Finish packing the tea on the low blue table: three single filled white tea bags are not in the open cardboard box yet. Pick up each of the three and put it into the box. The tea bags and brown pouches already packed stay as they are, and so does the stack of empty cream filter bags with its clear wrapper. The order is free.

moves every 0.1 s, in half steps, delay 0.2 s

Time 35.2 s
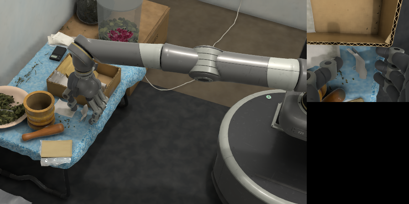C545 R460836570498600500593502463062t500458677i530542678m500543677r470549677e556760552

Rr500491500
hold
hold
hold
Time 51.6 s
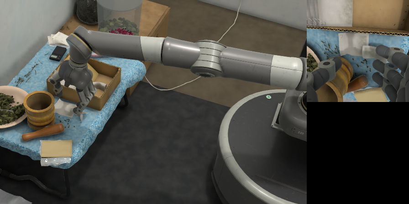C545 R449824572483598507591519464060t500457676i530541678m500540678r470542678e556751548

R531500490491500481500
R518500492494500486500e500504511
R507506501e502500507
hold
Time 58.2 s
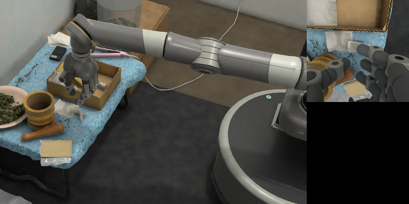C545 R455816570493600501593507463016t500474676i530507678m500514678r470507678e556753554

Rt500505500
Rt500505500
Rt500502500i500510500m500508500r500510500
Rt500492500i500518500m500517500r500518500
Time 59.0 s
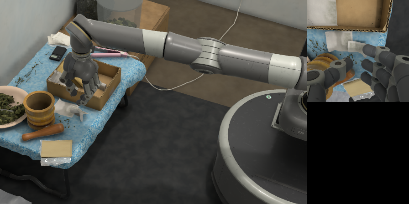C545 R455816570493600501593507463021t500476676i530520678m500520678r470521678e556753554

hold
hold
R490524499t500501500i500500501m500499500r500501500e495482482
R493548496500500497500t500501500i500499500m500499500r500499500e496488475
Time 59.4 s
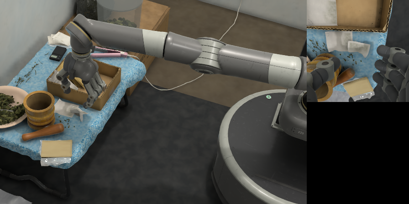C545 R455816570493600501593507463068t500453676i530544678m500545678r470544678e556753554

R494568495498500496500
R494576497
R493572499499500499500
R490556499
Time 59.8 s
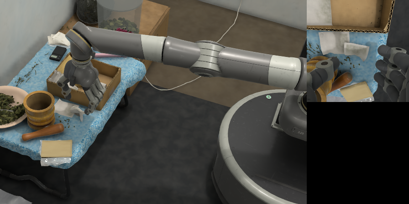C545 R456824569495600501593505463069t500453676i530545678m500545678r470545678e556756552

R489540503
R490526502
R490516502
Rt500502500
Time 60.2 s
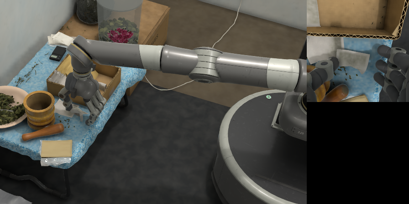C545 R457836569495600501593505463070t500452676i530544678m500545678r470545678e556761552

hold
Rt500501500
Rt500504500i500496500m500496500r500496500
R490506502t500505500i500495500m500495500r500495500
Rm500495500r500495500
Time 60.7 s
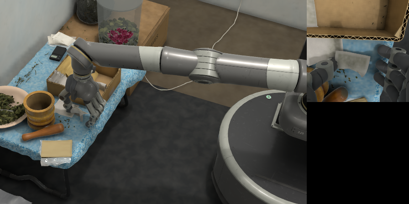C545 R457838569495600500593505463069t500453676i530544678m500545678r470545678e556762552

R489506500t500505500i500495500m500495500r500495500
R489506503t500500499i500495500m500495500r500495500
R489508503i500495500m500495500r500495500
Rt500499500i500495500m500495500r500495500
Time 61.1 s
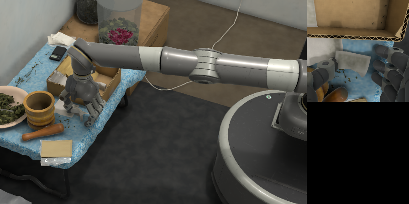C545 R457838569495600500593505463061t500455676i530539678m500539678r470539678e556762552

Ri500495500m500495500r500495500
R489504500i500495500m500495500r500495500
Ri500495500m500495500r500495500
R490506502i500495500m500495500r500495500
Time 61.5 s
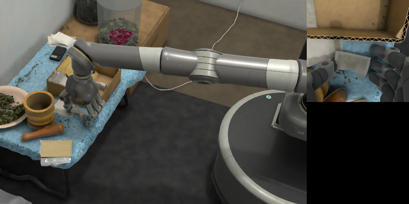C545 R457839569495600500593505463056t500454676i530533678m500534678r470534678e556763552

Ri500495500m500495500r500495500
Ri500495500m500495500r500495500
Ri500495500m500495500r500495500
Ri500495500m500495500r500495500
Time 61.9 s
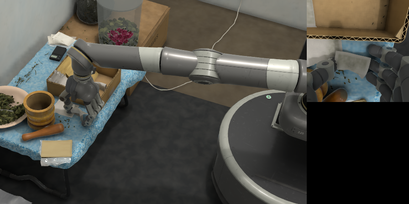C545 R457839569495600500593505463051t500454676i530528678m500528678r470528678e556762552

Ri500495500m500495500r500495500
Ri500495500m500495500r500495500
Ri500495500m500495500r500495500
Ri500495500m500495500r500495500
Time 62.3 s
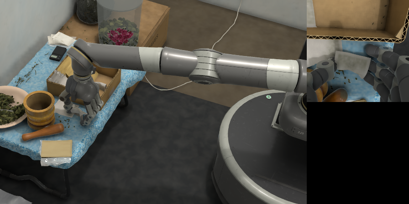C545 R457839569495600500593505463045t500454676i530522678m500522678r470522678e556762552

Ri500495500m500495500r500495500
Ri500495500m500495500r500495500
R487502502i500495500m500494500r500495500
Ri500495500m500494500r500495500
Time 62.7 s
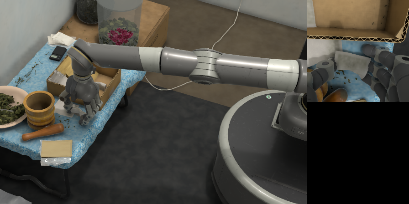C545 R457839569495600500593505463041t500454676i530516678m500518678r470517678e556762552

R490502502i500495500m500492499r500495500
R490500502i500495500m500497499r500495500
R487496502i500495500m500498498r500495500
R487494502i500495500r500495500
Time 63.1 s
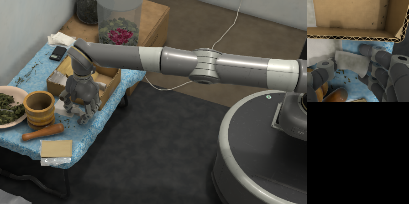C545 R457838569495600500593505463039t500454676i530511678m500516680r470511678e556762552

R490492502i500495500r500495500
R490490502i500499500m500496499r500499500
R487490502t500513498i500495498m500491497r500496498
R489490503t500525495i500491495m500484494r500491495
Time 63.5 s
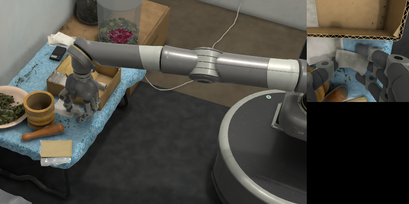C545 R457836569495600500593505463042t500453676i530505678m500518679r470506678e556761551

R490494502t500533491i500486493m500479492r500487493
Rr500489494
Rt500532491m500478492r500493497
Rt500532491
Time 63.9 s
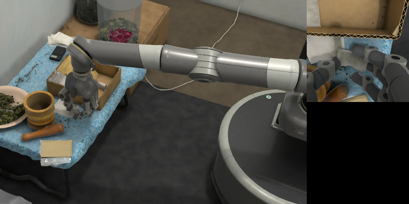C545 R457835569495600501593505463039t500456676i530495673m500518680r470496673e556760552

Rm500478491r500498500
R492494500i500498500m500478491
R492492500t500531491m500477491r500498500
Rt500531490
R492490500
Rt500531490i500499500r500499500
R490490502
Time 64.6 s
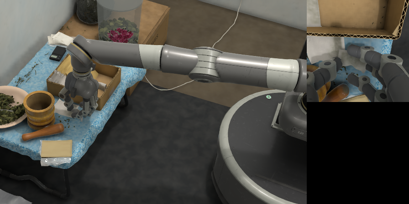C545 R456835569495600501593505463035t500459676i530490671m500517680r470490671e556761552

R490488502
R492488500m500476490
R492486500r500499500
R492484500
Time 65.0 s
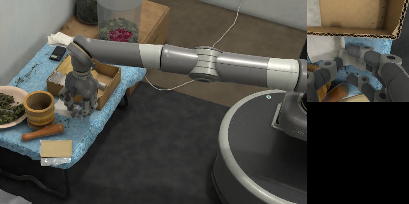C545 R456835569495600500593505463035t500460676i530489671m500518681r470489671e556761552

R490482502
R490482502
R490482502m500477490
Rt500530490
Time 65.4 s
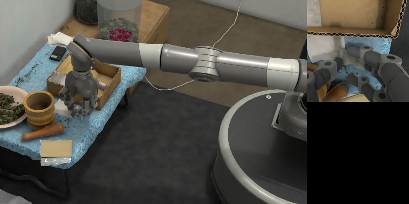C545 R457834569495600500593505463033t500460676i530489671m500516681r470489671e556760552

Rt500526492m500473489
Rt500518494m500471488
Rm500471488
Rt500514495m500470488
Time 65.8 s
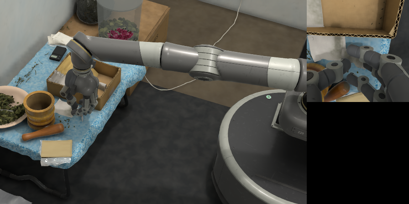C545 R457832569495600501593505463020t500475672i530489671m500518682r470489671e556758552

hold
Rt500512496m500470488
R487498499t500508498
hold
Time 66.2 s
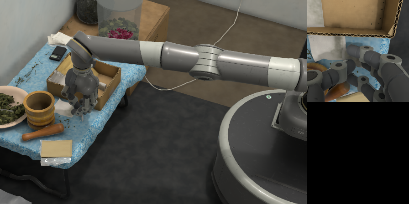C545 R457832569495600500593505463005t500487669i530489671m500515682r470489671e556758551

Rt500485509i500514507m500491496r500514507
R485496502t500488509
Rt500490508
R486498501t500494505
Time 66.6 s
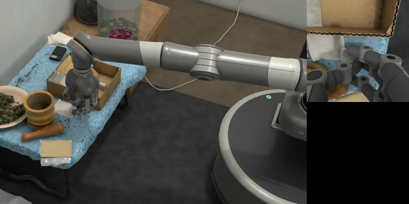C545 R457832569496600500593504463000t500493668i530491672m500513682r470490672e556758551

R487500502t500499503
R489498503t500503501m500492497
R489498503t500504500
R489500503t500505500
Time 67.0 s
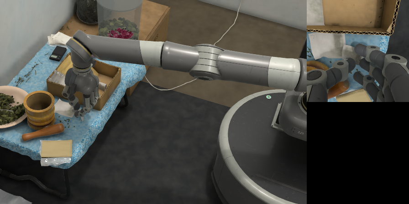C545 R457830568495600500593505463005t500483675i530502678m500512681r470502678e556757551

Rt500505500
Rt500505500
R490504502t500505500
Rt500506500
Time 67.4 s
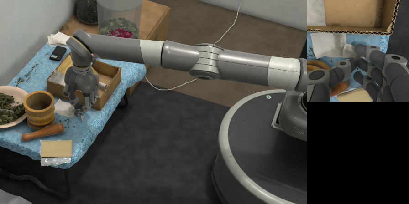C545 R457829569495600500593505463000t500487676i530502678m500508679r470502678e556757552

Rt500505499i500499500m500496498
Rt500513493i500494497m500488495r500494497
Rt500523487i500488494m500482492r500489494
R490504502t500528482i500486492m500478490r500486492
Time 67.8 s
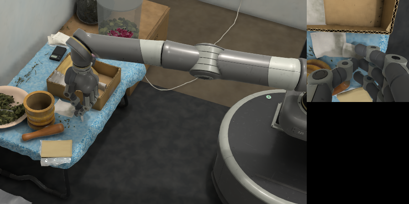C545 R457829568495600500593505463000t500491677i530503678m500510680r470502678e556757551

Rt500526484
Rt500524485i500495497r500495497
Ri500499500r500499500
R490502502
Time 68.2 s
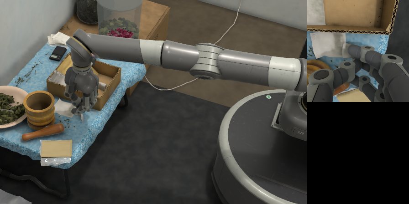C545 R457829568495600500593505463000t500496674i530489671m500512680r470490671e556756551

Rt500522486
hold
hold
hold
hold
hold
R490504502
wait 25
R489492500500484500500t500521486i500501500m500479491
R489482498500468500500t500509493i500511503m500487494r500511503
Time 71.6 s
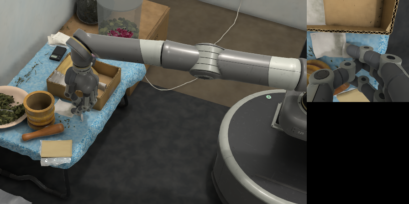C545 R457829568495600500593505463000t500497674i530489671m500513680r470489671e556756551

R489478498500452500500t500487500i500528506m500505498r500528506
R489482498501440501500t500476502i500534506m500513498r500534506
R490488499503434500500t500479502i500525504m500515499r500525504
R490496496506432500500t500481502i500519502m500513500r500519502
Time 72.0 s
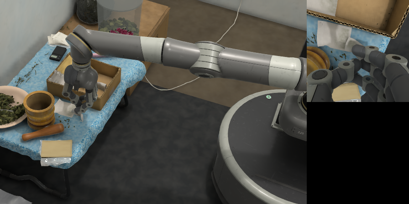C545 R456825568494600499599505491000t500492673i530504675m500513678r470504675e556755551

R490504499506432500500t500489501r500510501
R490500496506432500500
R490502496504432498500
R490502496504432498500
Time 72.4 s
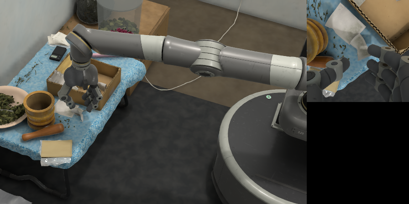C545 R456823567494600500591505542034t500471676i530527678m500528678r470527678e556752550

R490502499504434498500
R490502499504436498500
R490504499503448500500
R490502499500462500500
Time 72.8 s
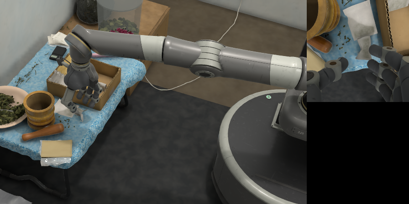C545 R456823566495600501558502581036t500469676i530529678m500528678r470528678e556753550

R490500499500478500500
hold
hold
hold
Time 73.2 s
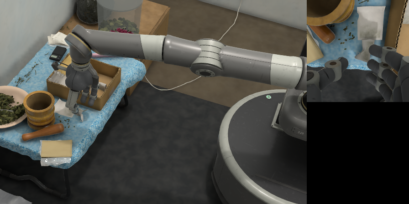C545 R456823565494600501536502593036t500469676i530529678m500528678r470528678e556752550

hold
hold
hold
R493504502
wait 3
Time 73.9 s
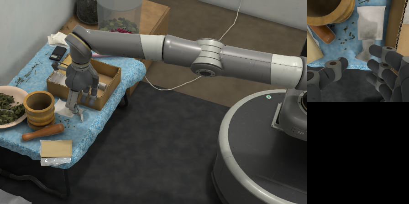C545 R456823565494600500537502593036t500469676i530529678m500528678r470528678e556751549

R489514500507500498500
R489528498513502498500
R489546498513502498500
R489554500511500500500
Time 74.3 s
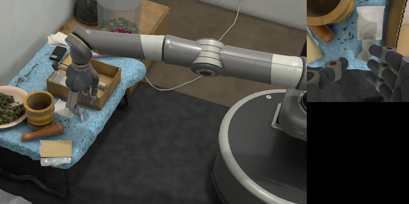C545 R456824565495600502537500593036t500469676i530529678m500528678r470528678e556752549

R490556502507500501500
R489544500
R490532502
R493534499
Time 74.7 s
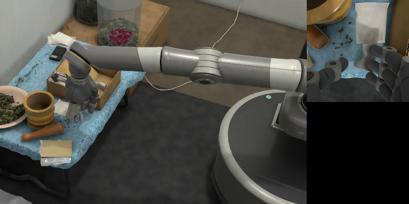C545 R456834565495599510538492592036t500469676i530529678m500529678r470528678e555756545

hold
R494528497497500497500
Rm500497501
R494526497i500498500m500496501
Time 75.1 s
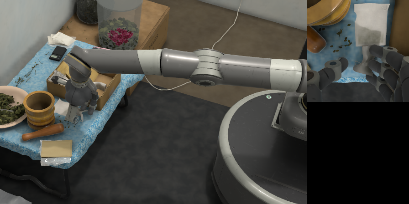C545 R455836566494599512538491592039t500469676i530530678m500531677r470528678e555757544

Rm500496501
Ri500497501m500495501
Rt500504500i500500501m500499501r500496500
R494522497493500499500t500505500m500501500r500495500
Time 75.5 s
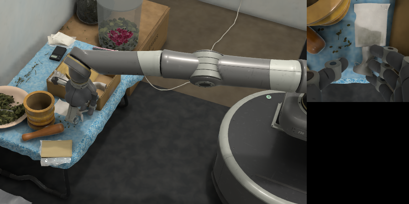C545 R455836566494599513538490592038t500469676i530530678m500531678r470528678e555758545

R496522499491500498500r500495500
R497520500t500505500i500499500r500495500
R496518502t500505500i500499500r500495500
R496516499494500497500t500505500r500495500
